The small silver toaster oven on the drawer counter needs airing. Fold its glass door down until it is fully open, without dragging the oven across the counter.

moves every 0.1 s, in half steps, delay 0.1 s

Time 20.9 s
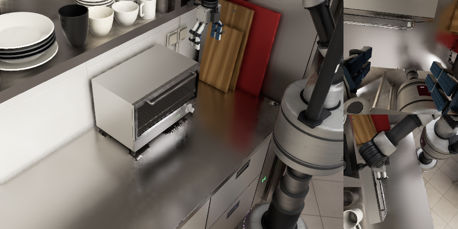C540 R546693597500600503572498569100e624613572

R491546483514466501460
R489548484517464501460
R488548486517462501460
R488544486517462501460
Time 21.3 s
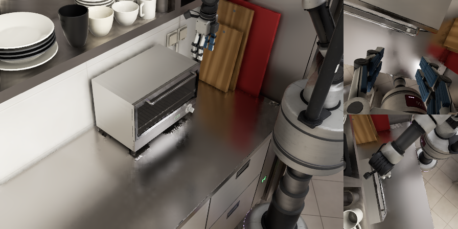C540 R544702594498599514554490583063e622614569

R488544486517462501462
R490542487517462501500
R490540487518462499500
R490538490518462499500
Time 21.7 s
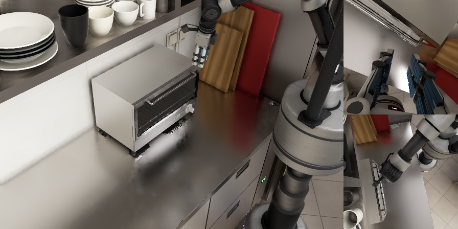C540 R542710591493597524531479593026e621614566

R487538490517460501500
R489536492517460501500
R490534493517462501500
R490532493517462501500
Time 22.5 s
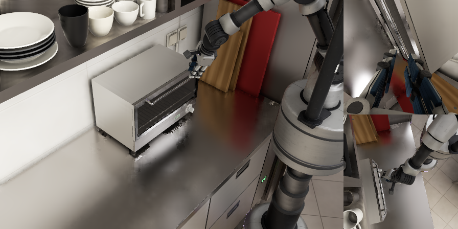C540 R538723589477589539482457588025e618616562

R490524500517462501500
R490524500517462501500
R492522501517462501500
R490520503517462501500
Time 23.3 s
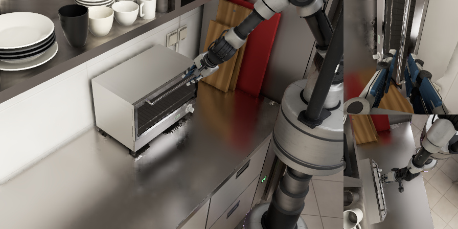C540 R534731590457580541444440558025e616618562

R496506502507486500500
hold
hold
hold
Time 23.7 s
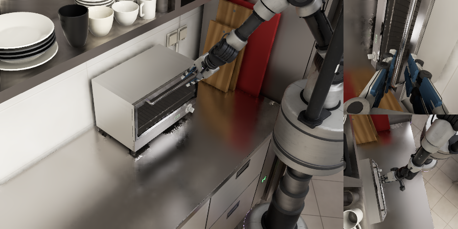C540 R534732590454579541441438552025e615618562

R499502502
R490516507
R479534517
R475546523
R475544523
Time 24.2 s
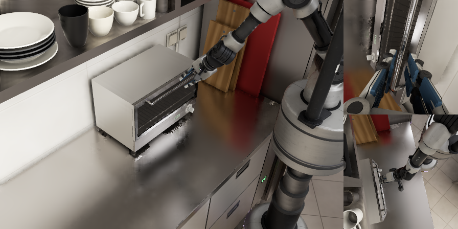C540 R530737592454579541441439552025e610622563

R481534518
R486524512500498500484
R490516507
R492510507
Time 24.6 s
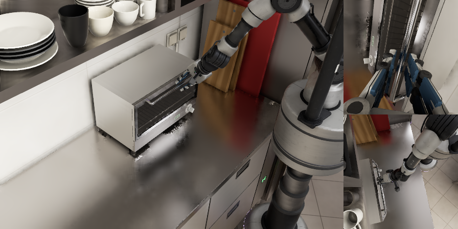C540 R527743595454579540440439552025e605626565

R495504504
hold
hold
hold
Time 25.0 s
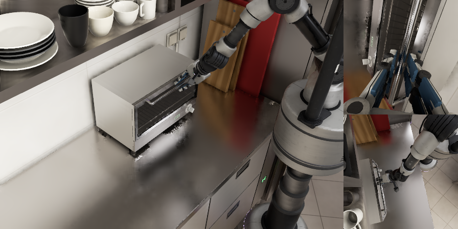C540 R527744596454579540441439552016e605627566

hold
hold
hold
R505500496503500502496
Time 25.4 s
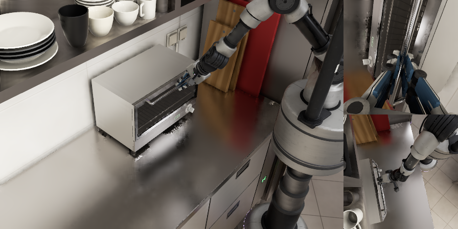C540 R527744596454579540441439552011e605627566

R513504490504500505500
R527508478507500508500
R541516466508500509500
R556526452512500511500
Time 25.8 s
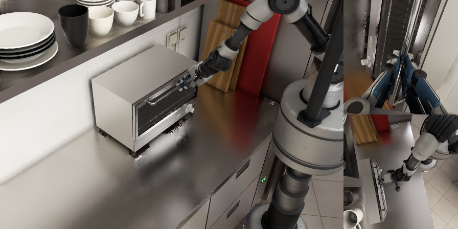C540 R530745593450574544444433549012e605626563

R558534451513500512500
R558544451513500515504
R557554448515500517500
R556564450517500518500
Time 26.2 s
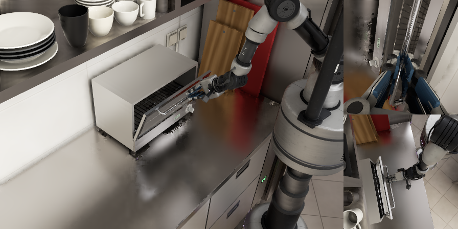C540 R541752583442563551453423542012e600632553

R551572453518500519500
R544578458517500521500
R539584465517500521500
R532586471517500521500
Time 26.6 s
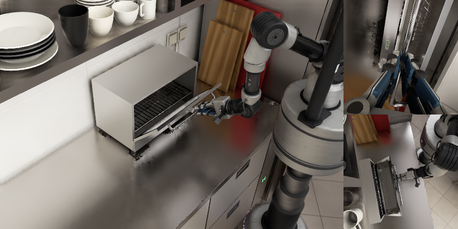C540 R550766575434548558464412532011e589653537

R527592475517500521500
R520594480517500521500
R512594487517500518500
R506586492515500517500
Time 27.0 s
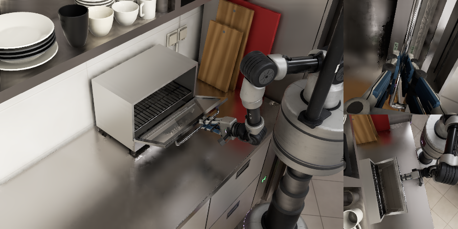C540 R555784571428531563477405520011e586684524

R501578496513500515500
R498562499509500512500
R497548500507500508500
R497532500504500505500
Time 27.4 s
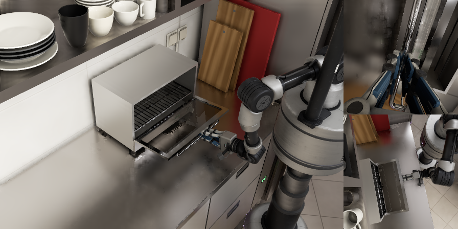C540 R555796571426519565486402513011e587704522

R497522500503500502500
R498512499502500501500
hold
hold
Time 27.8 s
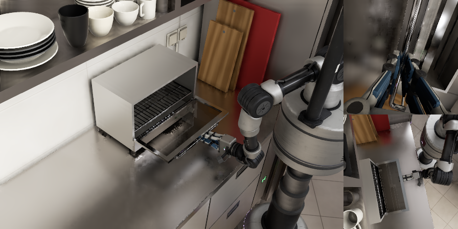C540 R555798571426515565489401510011e588708522

R498508499498500499512
hold
hold
hold
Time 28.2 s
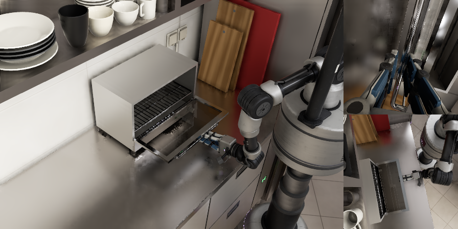C540 R555799571426516565489401511024e588708522

R500500500
R509498492498494499500
R519496482497486500500
R535492467497478500500
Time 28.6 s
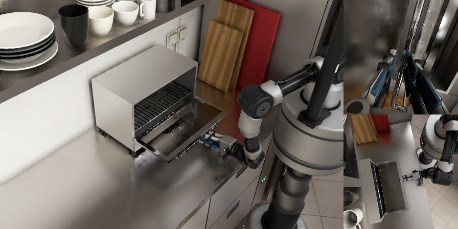C540 R556799569423516562488401511023e589708521

R547488458496472502540
R542480461494474501540
R527474475491478498540
R512462487489482494540
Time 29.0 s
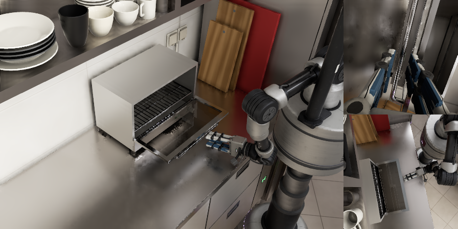C540 R564795562414519547486402513037e591708516

R509454492489486492540
R505454494490492490540
R504460495492498491540
R500472500495500494540
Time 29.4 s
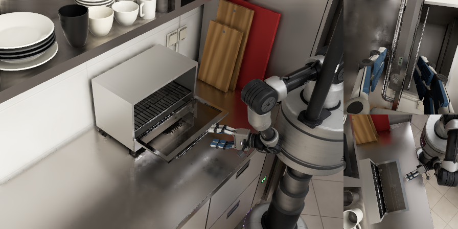C540 R565787561413527540479404519072e589696517

R500482500497500498540
R500492503500500500539
R500496500
R500500500
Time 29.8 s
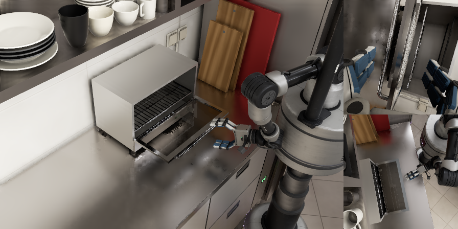C540 R565784561413529540478405520107e588693518

hold
hold
hold
hold
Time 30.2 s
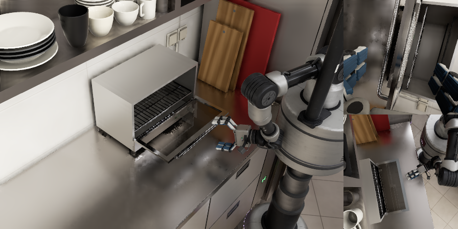C540 R565784561413528540478405520120e588693518

hold
hold
hold
hold
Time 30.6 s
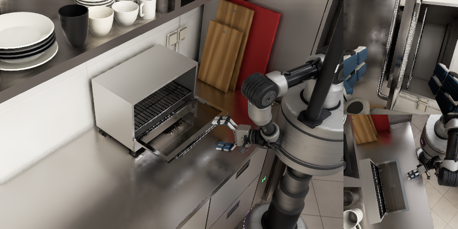C540 R565784561413528540478404520120e588693518

hold
hold
hold
hold
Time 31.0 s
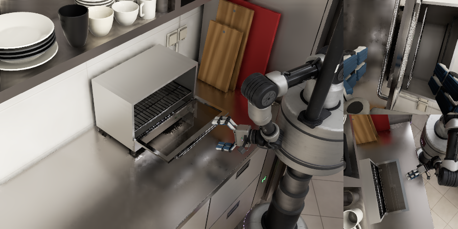C540 R565784561413528540478404520120e588693518

done
